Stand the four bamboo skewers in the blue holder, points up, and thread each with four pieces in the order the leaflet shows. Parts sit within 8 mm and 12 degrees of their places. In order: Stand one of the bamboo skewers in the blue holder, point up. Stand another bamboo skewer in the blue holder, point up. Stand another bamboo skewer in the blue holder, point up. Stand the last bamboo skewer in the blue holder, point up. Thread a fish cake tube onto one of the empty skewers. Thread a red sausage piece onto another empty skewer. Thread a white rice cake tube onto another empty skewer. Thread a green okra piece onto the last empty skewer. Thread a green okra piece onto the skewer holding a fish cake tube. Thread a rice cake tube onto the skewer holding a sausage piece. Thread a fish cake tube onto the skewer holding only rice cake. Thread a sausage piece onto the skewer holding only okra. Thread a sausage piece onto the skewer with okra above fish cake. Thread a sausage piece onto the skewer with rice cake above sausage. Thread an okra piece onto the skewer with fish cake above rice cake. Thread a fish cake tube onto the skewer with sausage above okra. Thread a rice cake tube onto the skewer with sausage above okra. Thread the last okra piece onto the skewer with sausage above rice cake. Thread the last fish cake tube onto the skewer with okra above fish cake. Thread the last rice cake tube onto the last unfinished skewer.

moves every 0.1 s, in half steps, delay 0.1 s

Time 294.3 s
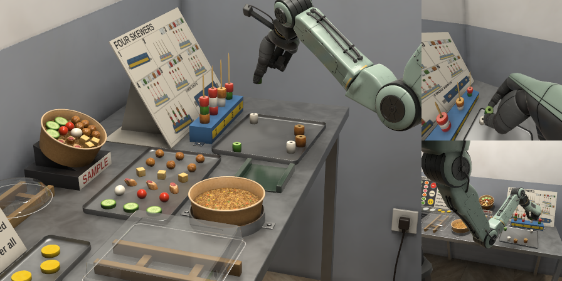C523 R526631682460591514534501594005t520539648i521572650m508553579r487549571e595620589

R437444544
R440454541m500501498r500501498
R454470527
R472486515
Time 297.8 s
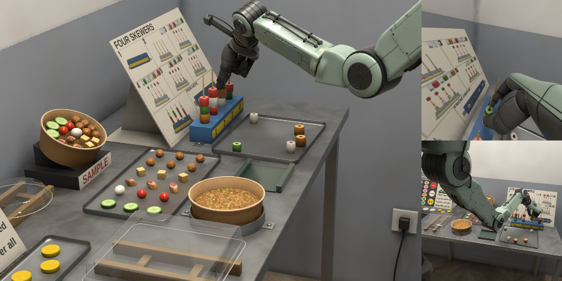C523 R506643694460591514534501594011t520535648i521576650m508554576r487552567e583609597

R531476484t500496500m500499508r500499506
R548488464500498500500m500500507r500499507
R559506445500494500500m500501506r500499506
R562520435500492500500m499500505r500499505
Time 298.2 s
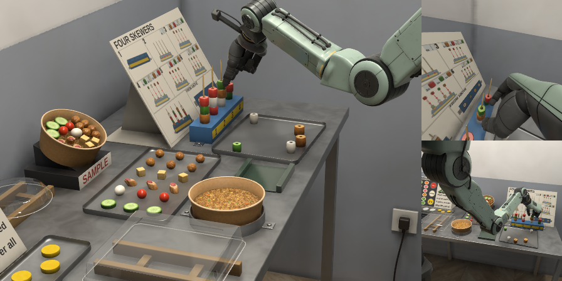C523 R514640688460590514533500594019t520529648i520583650m508552585r487549576e591617590

R562528429500490500500
R562532429498490499500m500500502
R562532429498492499500
R562532429498492499500
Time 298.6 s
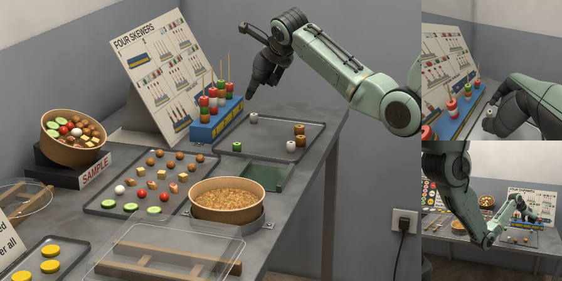C523 R528645673459590511527500596019t520529648i520583650m508552589r487549579e605628577

R562532429498490499500
R562530429500490500500
R560530430500492500500
R558530434498492499500
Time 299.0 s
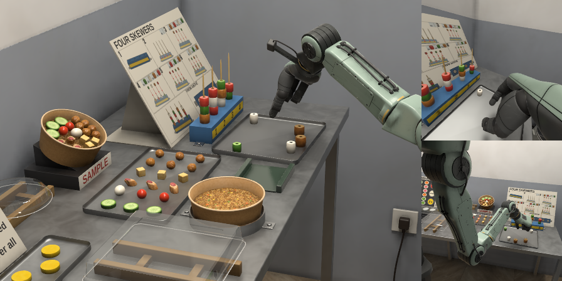C523 R542652657458590509520499598019t520529648i520583650m508552589r487549579e621635561

R553528440497492500500
R538520454497494500500
R524512471500496500500
R511508486
